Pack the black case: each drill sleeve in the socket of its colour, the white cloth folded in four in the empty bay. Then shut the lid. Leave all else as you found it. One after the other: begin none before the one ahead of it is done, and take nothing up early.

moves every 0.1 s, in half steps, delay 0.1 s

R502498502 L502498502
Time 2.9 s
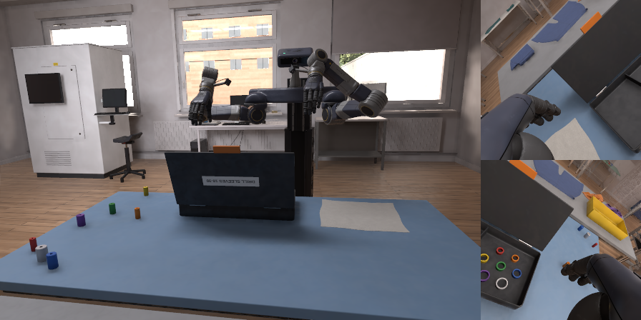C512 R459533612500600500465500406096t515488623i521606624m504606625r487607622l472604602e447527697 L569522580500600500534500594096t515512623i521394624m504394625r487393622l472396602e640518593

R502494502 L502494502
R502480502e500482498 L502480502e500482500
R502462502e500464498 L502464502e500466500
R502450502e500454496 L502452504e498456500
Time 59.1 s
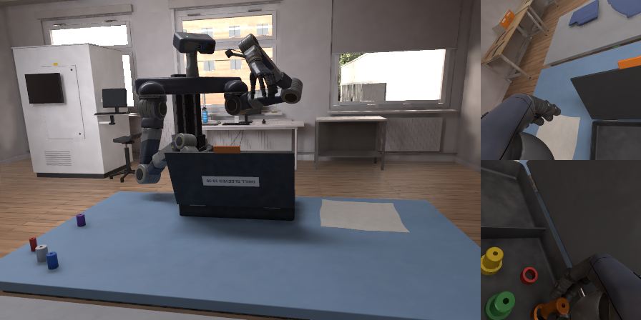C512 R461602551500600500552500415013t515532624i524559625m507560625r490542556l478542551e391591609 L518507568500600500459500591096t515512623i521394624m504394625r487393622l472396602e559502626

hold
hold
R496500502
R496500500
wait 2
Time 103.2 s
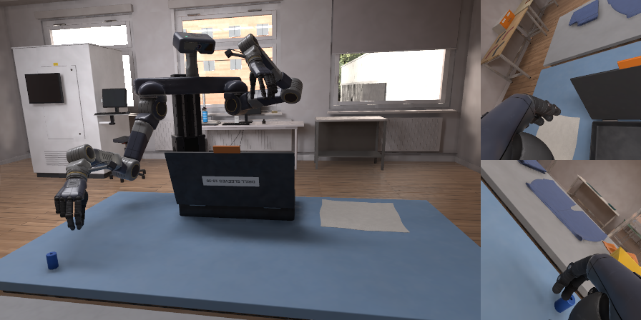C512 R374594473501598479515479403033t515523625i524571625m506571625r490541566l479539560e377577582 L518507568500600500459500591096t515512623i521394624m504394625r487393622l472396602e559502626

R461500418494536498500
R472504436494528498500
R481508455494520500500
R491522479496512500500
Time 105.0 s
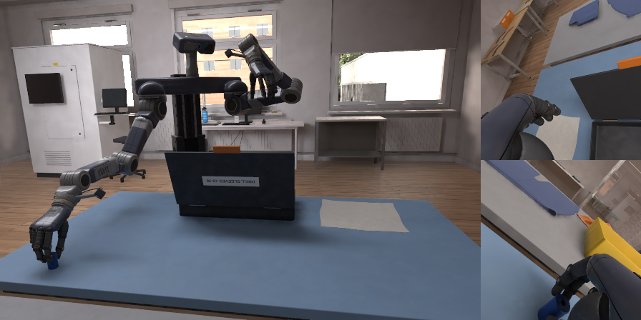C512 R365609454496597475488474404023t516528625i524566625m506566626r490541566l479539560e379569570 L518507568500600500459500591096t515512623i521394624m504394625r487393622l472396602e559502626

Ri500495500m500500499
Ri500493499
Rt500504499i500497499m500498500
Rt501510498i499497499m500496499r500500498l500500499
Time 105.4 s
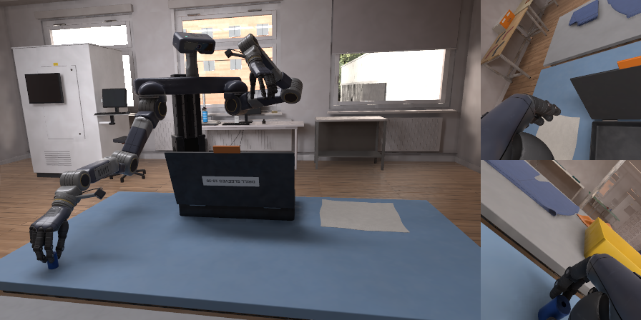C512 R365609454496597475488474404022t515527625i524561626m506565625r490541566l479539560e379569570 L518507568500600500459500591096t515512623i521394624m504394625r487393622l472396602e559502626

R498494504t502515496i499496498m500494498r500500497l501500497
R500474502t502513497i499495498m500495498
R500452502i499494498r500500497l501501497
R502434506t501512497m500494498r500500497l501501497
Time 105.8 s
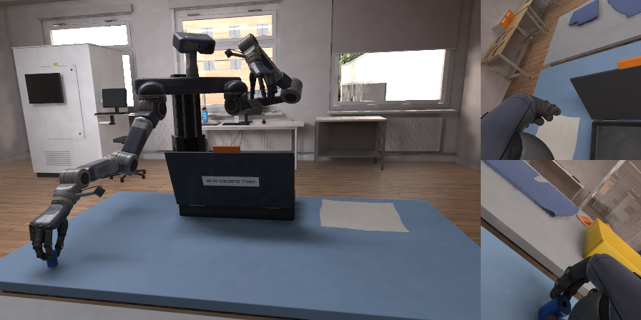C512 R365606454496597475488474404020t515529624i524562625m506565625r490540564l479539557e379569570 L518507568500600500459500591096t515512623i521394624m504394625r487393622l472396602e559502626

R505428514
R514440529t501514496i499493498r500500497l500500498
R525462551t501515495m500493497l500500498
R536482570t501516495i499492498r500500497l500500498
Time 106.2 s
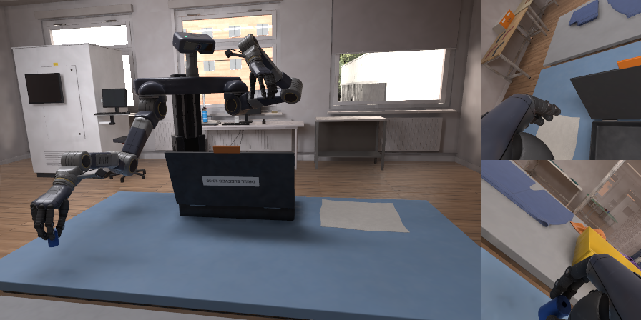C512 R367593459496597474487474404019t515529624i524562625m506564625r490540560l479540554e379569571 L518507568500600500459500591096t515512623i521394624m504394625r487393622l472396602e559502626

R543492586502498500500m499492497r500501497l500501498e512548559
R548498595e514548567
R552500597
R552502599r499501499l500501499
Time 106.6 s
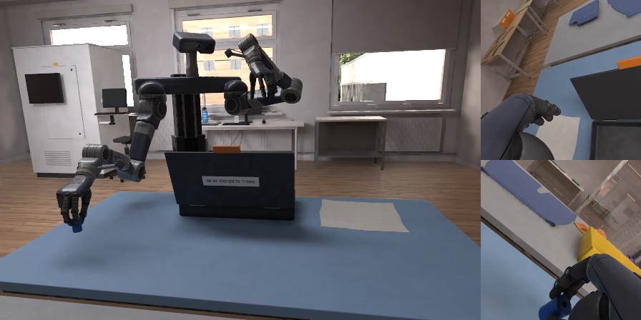C512 R377591477496597475488474404019t515530624i524561625m506564625r491541557l479541552e382580584 L518506568500600500459500591096t515512623i521394624m504394625r487393622l472396602e559502626

R550500599504500498500
R550500599
R552500599
R552502599502498500500
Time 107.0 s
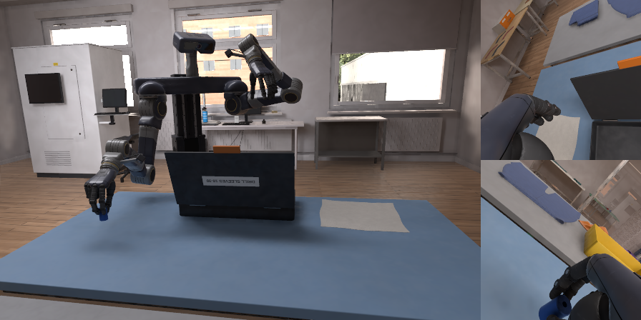C512 R388591498497597475487475404018t515530624i524561625m506564625r490542556l478542551e388589600 L518507568500600500459500591096t515512623i521394624m504394625r487393622l472396602e559502626

R552500599
R552500599504498500500
R550500599
R550502599
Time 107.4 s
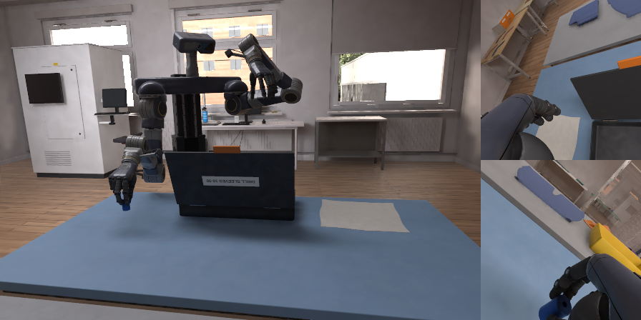C512 R399591519497597477488476404018t515530624i524561625m506564625r490542556l478542551e396592617 L518507568500600500459500591096t515512623i521394624m504394625r487393622l472396602e559502626

R552502599502500500500
R556500597
R562500592502498500500
R569502586504498500500e505476582
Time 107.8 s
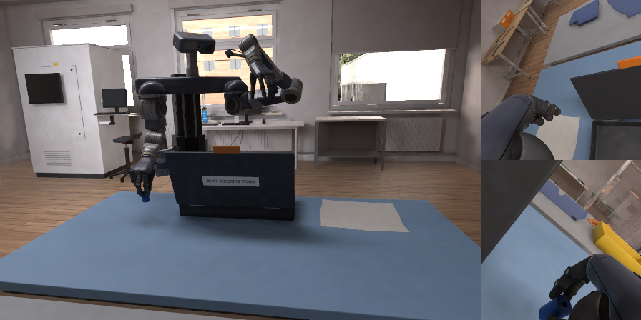C512 R410591540497597477488477403018t515530624i524561625m506564625r490542556l478542551e403590639 L518507568500600500459500591096t515512623i521394624m504394625r487393622l472396602e559502626

R577502579
R584500569
R592500559
R597500548504500500500
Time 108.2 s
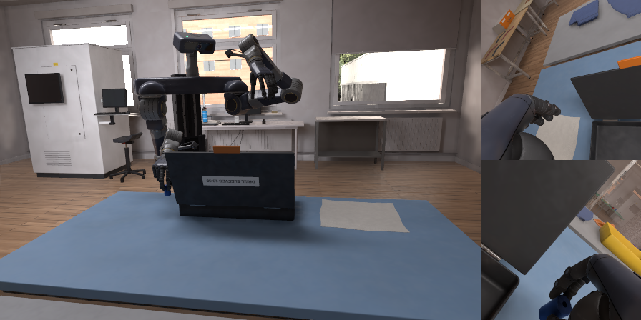C512 R428592556497598478489478403018t515530624i524561625m506564625r490542556l478542551e401585654 L518507568500600500459500591096t515512623i521394624m504394625r487393622l472396602e559502626

R595500540
R568500526502498500500
R541500516e499514448
R529500512e499512448
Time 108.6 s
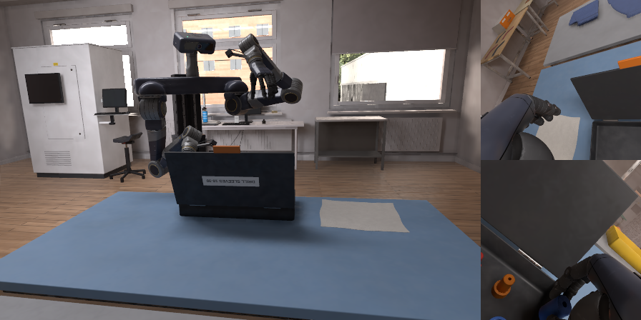C512 R446591563497598479489479403018t515530624i524561625m506564625r490542556l478542551e398590641 L518507568500600500459500591096t515512623i521394624m504394625r487393622l472396602e559502626

R531500512502500498500e487514411
R531500512e473510351
R525512511e478502371
R523526511e495498450
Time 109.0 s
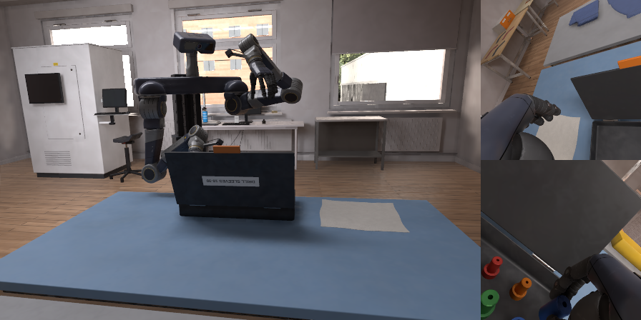C512 R453592565498598479489479403018t515530624i524561625m506564625r490542556l478542551e395592621 L518507568500600500459500591096t515512623i521394624m504394625r487393622l472396602e559502626

R517536511e507502552
R508538507e518498625
R500532504500500500500e519492617
R496518504e508492558
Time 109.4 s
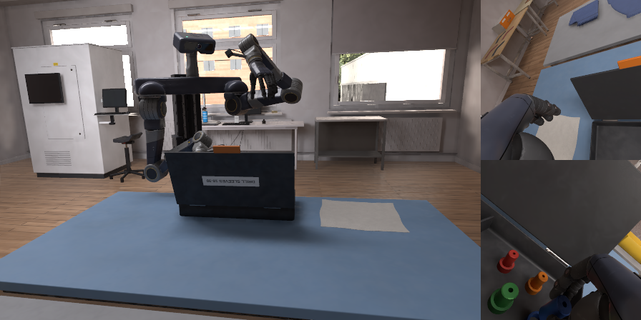C512 R456600567498598481489481403018t515530624i524561625m506564625r490542556l478542551e396592628 L518506568500600500459500591096t515512623i521394624m504394625r487393622l472396602e559502626

hold
hold
hold
R498506504
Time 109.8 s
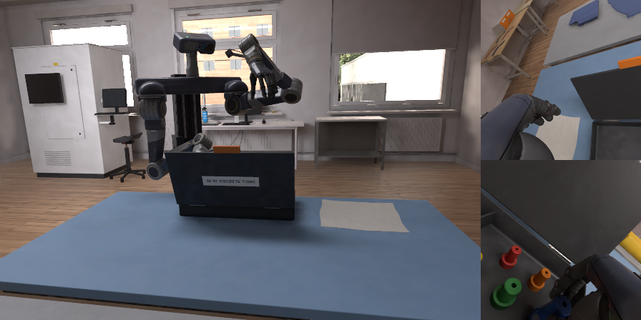C512 R456601567497598480489480403018t515530624i524561625m506564625r490542556l478542551e397591635 L518507568500600500459500591096t515512623i521394624m504394625r487393622l472396602e559502626

R500512504
R500512504
R498512502
R498512502
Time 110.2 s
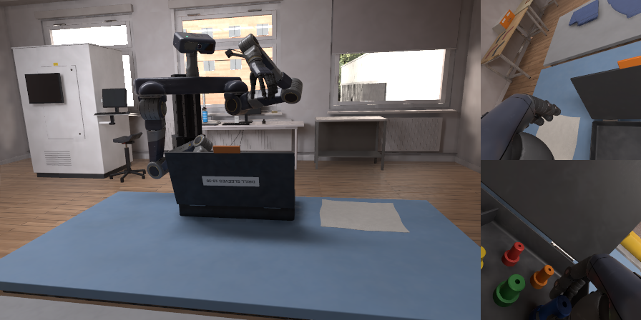C512 R456603567498598480489480403018t515530624i524561625m506564625r490542556l478542551e397591638 L518507568500600500459500591096t515512623i521394624m504394625r487393622l472396602e559502626

R496510500
R498512502
R498514502t502515496i498492498m501492497r500501499
R498512500
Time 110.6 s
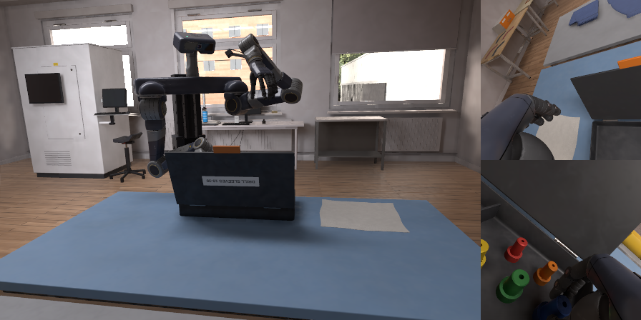C512 R456606567497598480489480403018t515530624i524561625m506564625r490542556l478542551e397590641 L518507568500600500459500591096t515512623i521394624m504394625r487393622l472396602e559502626

R498508500
R498504502
hold
R498500502
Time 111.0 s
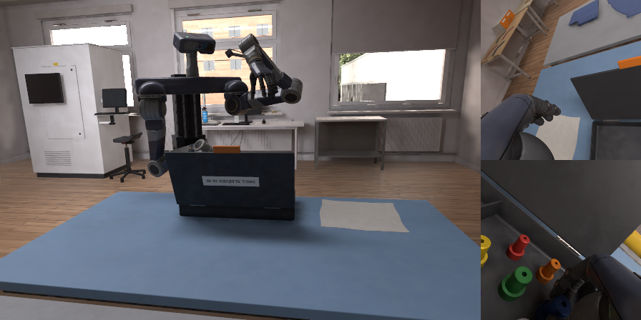C512 R456608567498598480489480403019t515529624i524561626m507564625r490543556l478542551e397590643 L518507568500600500459500591096t515512623i521394624m504394625r487393622l472396602e559502626

hold
Rt502512497i498494498m499494498
Rt501504499i499498499m500498499
Rt500499500i500501500m500501500
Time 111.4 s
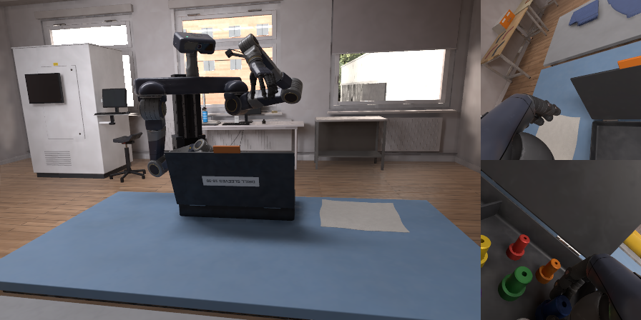C512 R456608567498598480489480403019t515529624i524561626m506564625r490543556l478542551e397590643 L518507568500600500459500591096t515512623i521394624m504394625r487393622l472396602e559502626

Rt500498500i500502500m501502500
Rt500497500i500503500m500503500
hold
hold
hold
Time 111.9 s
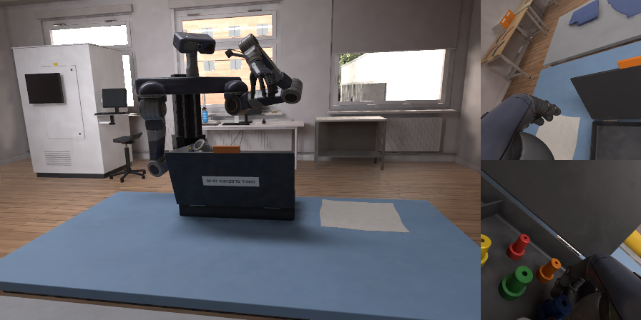C512 R456608567497598480489480403026t515526624i524565626m507568625r490543556l478542551e397590643 L518507568500600500459500591096t515512623i521394624m504394625r487393622l472396602e559502626

R498496500t500497500i500505500m500502500r500500501l500500501
R498476500t500493500i500510500m500506500r500500503l500499503
R498456500t500494500r500499504l501497504
R498454500i500505500r500498507l501498505
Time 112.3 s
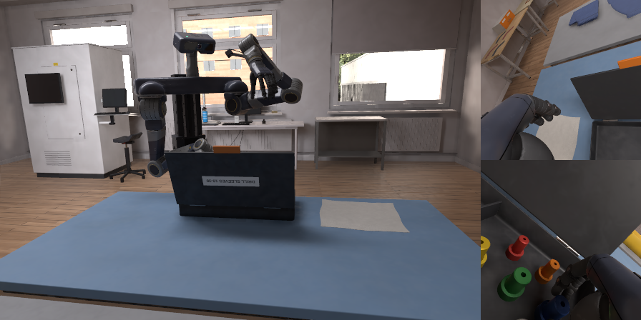C512 R456606567498598480489480403032t515523624i524570626m507570625r490542557l478541552e397590641 L518507568500600500459500591096t515512623i521394624m504394625r487393622l472396602e559502626

R496460500r500499504l500499503
R494464500500498500500r500501503l500500502e485508393
R492464498r500500502l500500502e484500373
R484460493502496502500r500500502e495496418
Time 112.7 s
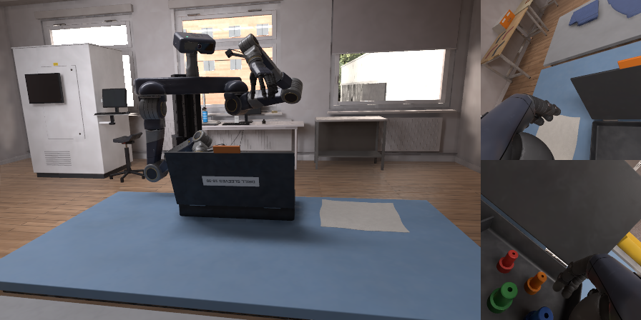C512 R456597567498598480489480403040t515519624i524575626m507574625r490541563l478539556e395593624 L518507568500600500459500591096t515512623i521394624m504394625r487393622l472396602e559502626

R467454484506490502500l501500502e502500496
R444456471508484500500r500499501e503504556
R425464460508478502500r500499501l500500501e513502587
R413472451508476502500r500499501l500500501e520500567
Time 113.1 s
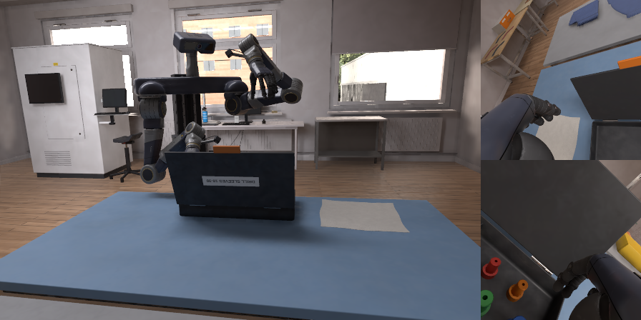C512 R449588563499599484496484401041t515519624i524575626m507574625r490541565l479539559e395593619 L518507568500600500459500591096t515512623i521394624m504394625r487393622l472396602e559502626

R407474446508474502500
R407474446508472502500
R407472446508472502500
R407472448510472501500
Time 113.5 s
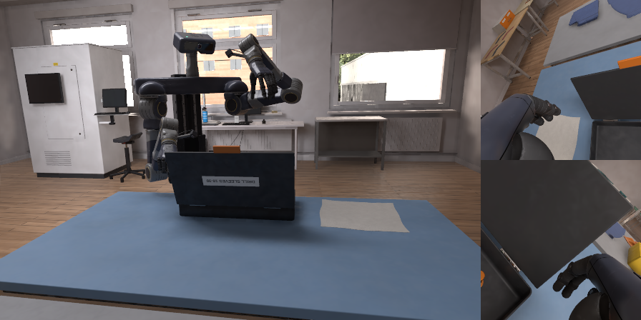C512 R429582552500600491516491402041t515519624i524575626m507574625r490540566l479539560e396593623 L518507568500600500459500591096t515512623i521394624m504394625r487393622l472396602e559502626

R407472450510472501500
R417474455508474502500e426472428
R438480466506480502500
R461488480506488500500
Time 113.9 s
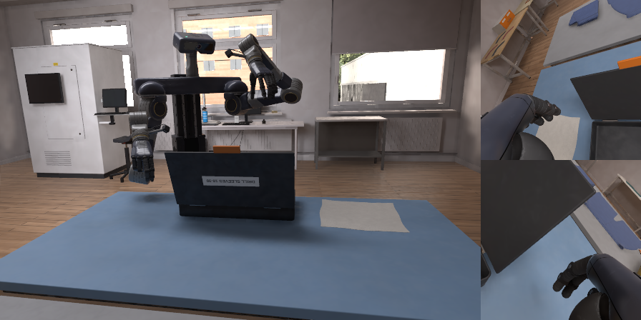C512 R410576541500600497535498406041t515519624i524575626m507574625r490540566l479539560e382589605 L518507568500600500459500591096t515512623i521394624m504394625r487393622l472396602e559502626

R484494493
R496498500500498500500
hold
hold
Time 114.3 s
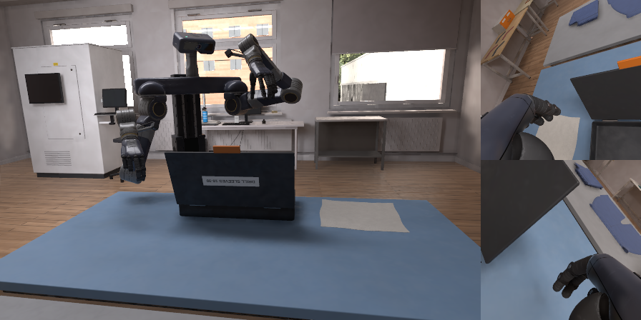C512 R404575538500600500541500409041t515519624i524575626m507574625r490540566l479539560e377586601 L518507568500600500459500591096t515512623i521394624m504394625r487393622l472396602e559502626

hold
hold
R502498502
R504498504
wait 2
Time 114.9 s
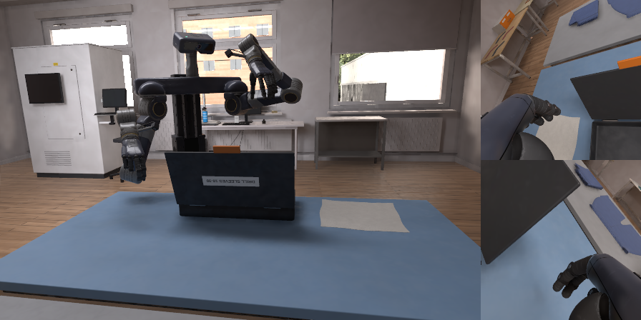C512 R405575538500600500541500409041t515519624i524575626m507574625r490540566l479539560e377586601 L518507568500600500459500591096t515512623i521394624m504394625r487393622l472396602e559502626

hold
B500501499
B501506497
B501513493
B502520489
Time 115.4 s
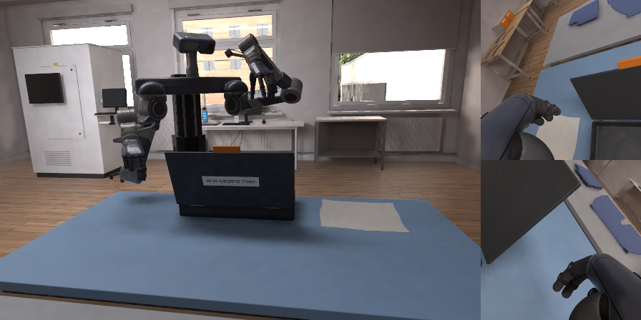C512 R405575538500600500540500409041t515519624i524575626m507574625r490540566l479539560e378586602 L518506568500600500460500592096t515512623i521394624m504394625r487393622l472396602e560502626

B503527485
B504534482
R502498502 B505540478
B506545475
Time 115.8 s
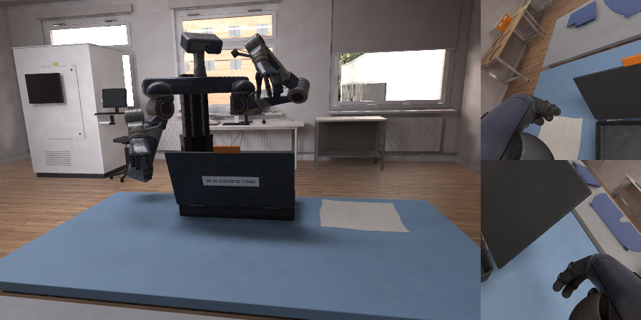C512 R410575544500600500536500407041t515519624i524575626m507574625r490540566l479539560e386586608 L525506568500600500464500593096t515512623i521394624m504394625r487393622l472396602e569502625

B507550472
B508555469
B508560467
B508563465
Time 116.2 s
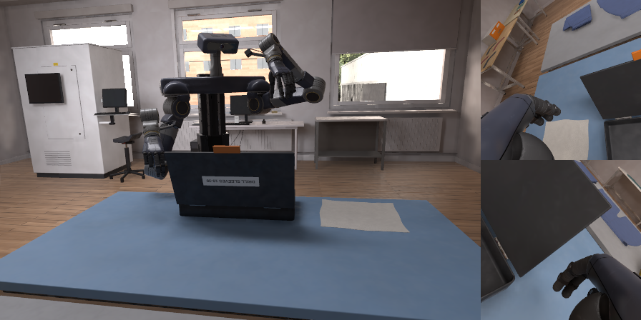C512 R421575552500600500529500404041t515519624i524575626m507574625r490540566l479539560e403586618 L538506567500600500472500596096t515512623i521394624m504394625r487393622l472396602e587502619

B509566463
B510569462
B510570461
B510571461
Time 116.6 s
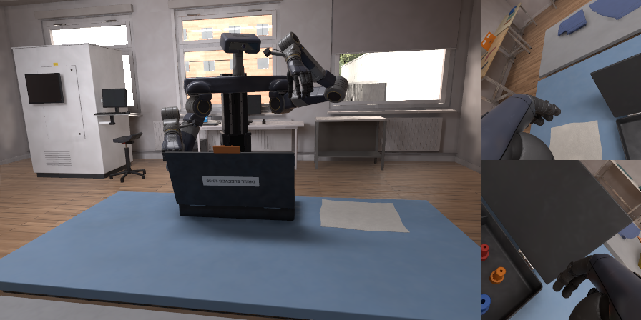C512 R438575562500600500518500402041t515519624i524575626m507574625r490540566l479539560e426586630 L555506564500600500483500598096t515512623i521394624m504394625r487393622l472396602e609502611

B511571461
B511571461
B510570461
B509568462
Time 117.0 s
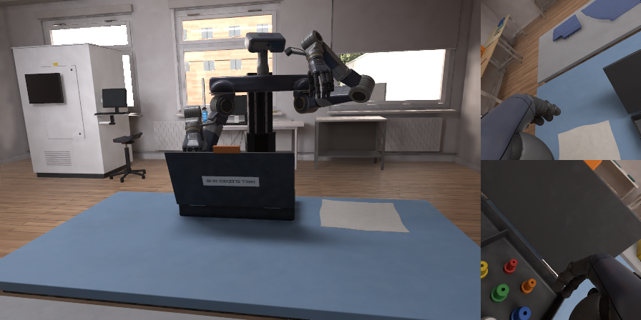C512 R457575571500600500506500400041t515519624i524575626m507574625r490540566l479539560e453586639 L573506559500600500494500600096t515512623i521394624m504394625r487393622l472396602e632502598

B509565464
B508561466
B508557468
B507553470
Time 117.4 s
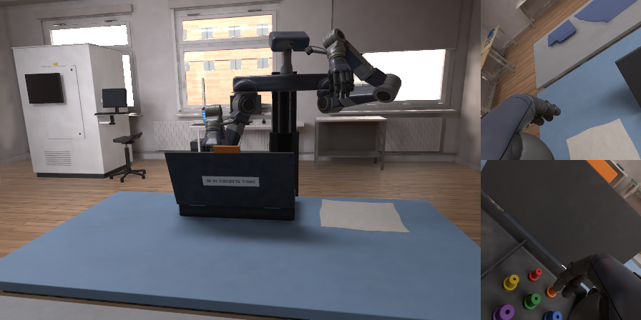C512 R475574577500600500495500400041t515519624i524575626m507574625r490540566l479539560e479586646 L590507552500600500506500600096t515512623i521394624m504394625r487393622l472396602e652502585

B507549473
B506543476
B505537479
B503531483
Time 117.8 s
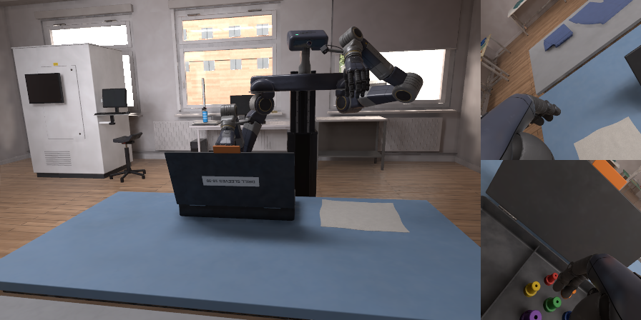C512 R489575580500600500486500401041t515519624i524575626m507574625r490540566l479539560e498586648 L601507545500600500514500599096t515512623i521394624m504394625r487393622l472396602e666502573

B502524487
B502517491
B501510494
hold
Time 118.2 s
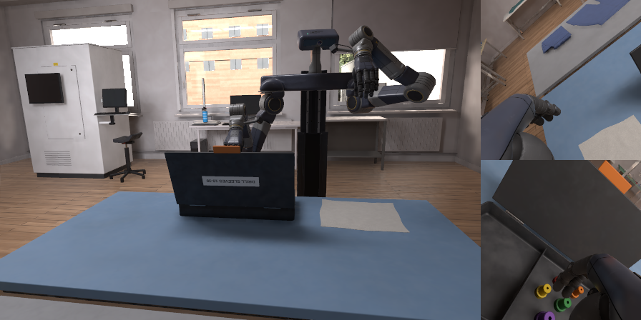C512 R496574581500600500482500402041t515519624i524575626m507574625r490540566l479539560e508586649 L607507542500600500518500598096t515512623i521394624m504394625r487393622l472396602e673502567

hold
hold
hold
hold
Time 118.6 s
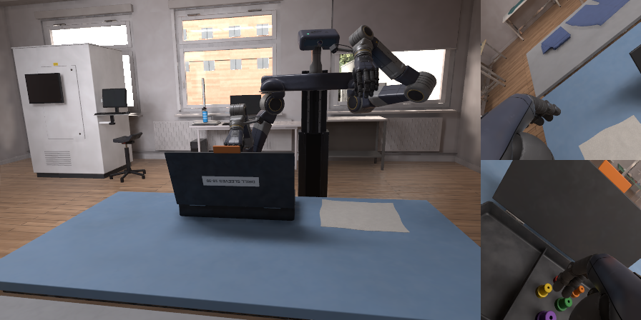C512 R496575582500600500482500402041t515519624i524575626m507574625r490540566l479539560e509586649 L606506542500600500519500598096t515512623i521394624m504394625r487393622l472396602e673502566

hold
Lm500503500
Li498500500m500520498r500513502l500503502
Li496500500m500547483r501546492l502524507
